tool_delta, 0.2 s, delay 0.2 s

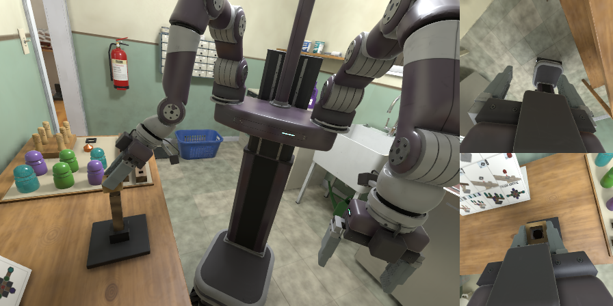R -245 334 437, -56 77 -31, -40 8 91, 41. L 267 312 237, 0 100 0, -93 0 36, 94. Base. Camera 1351, 7 45 89, 99 -15 0

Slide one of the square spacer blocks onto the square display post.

R488503517500500500490 L500500500500500500500
